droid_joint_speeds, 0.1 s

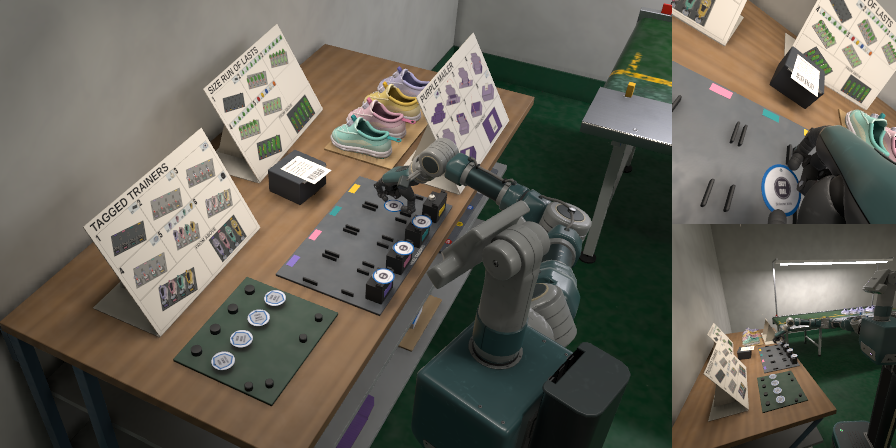R joints 56 67 -49 77 73 -59 4, 614 -458 917, 0 0 -100, 100 1 0, 27, tips 16 18 106, 16 76 108, 6 43 72, -9 40 64, -21 39 58. Torso joints 651. Base. Camera -296 718 2115, 52 -55 -65, -72 -69 0

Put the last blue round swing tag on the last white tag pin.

[-0.07, 0.17, 0.11, -0.39, 0.13, 0.02, -0.15, 0.74, 0.000, 0.000, 0.000, 0.000, 0.000, 0.000, 0.000, 0.000, 0.000, 0.000, 0.000, 0.000, 0.000, 0.000, 0.000, 0.000, 0.000, 0.000, 0.00]
